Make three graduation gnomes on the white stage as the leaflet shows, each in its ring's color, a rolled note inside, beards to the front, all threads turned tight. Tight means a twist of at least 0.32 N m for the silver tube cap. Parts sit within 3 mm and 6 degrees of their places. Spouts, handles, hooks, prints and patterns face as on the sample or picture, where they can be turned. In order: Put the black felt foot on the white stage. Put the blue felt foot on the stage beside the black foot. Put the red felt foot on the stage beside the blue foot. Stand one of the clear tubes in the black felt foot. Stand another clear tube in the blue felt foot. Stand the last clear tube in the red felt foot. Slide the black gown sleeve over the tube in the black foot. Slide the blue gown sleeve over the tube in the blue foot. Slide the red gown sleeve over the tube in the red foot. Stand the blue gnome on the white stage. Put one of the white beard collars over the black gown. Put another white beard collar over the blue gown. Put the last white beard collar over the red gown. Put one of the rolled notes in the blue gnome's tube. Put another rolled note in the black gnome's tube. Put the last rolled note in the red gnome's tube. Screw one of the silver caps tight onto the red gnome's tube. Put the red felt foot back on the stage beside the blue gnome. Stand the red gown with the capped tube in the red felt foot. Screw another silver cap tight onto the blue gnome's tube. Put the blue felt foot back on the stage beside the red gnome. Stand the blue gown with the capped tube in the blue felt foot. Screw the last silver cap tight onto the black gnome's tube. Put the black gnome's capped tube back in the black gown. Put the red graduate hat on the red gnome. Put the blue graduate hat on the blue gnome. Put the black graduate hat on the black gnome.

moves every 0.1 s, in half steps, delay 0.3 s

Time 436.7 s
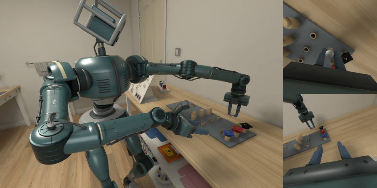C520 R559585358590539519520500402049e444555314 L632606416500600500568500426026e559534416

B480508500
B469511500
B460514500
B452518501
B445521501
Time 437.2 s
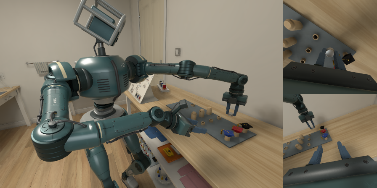C520 R558585362590539519521500402049e442555318 L631606420500600501568500426026e558534420

B440522500
B438523500
B437523500
B438523501
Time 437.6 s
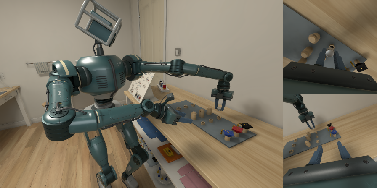C520 R550585382590539519521500402049e435555338 L623606440500600500568500426026e550534440

B440522501
B444520500
B451518500
B459515500
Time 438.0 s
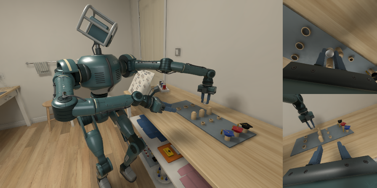C520 R539585409590539519521500402049e424556364 L612606466500600500568500426026e539534466

B468512500
B477508500
B488505500
hold
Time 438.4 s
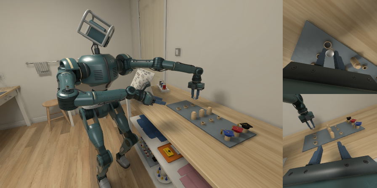C520 R530584430590539519521500402049e415556386 L603605488500600500568500427026e530534488

hold
hold
hold
hold
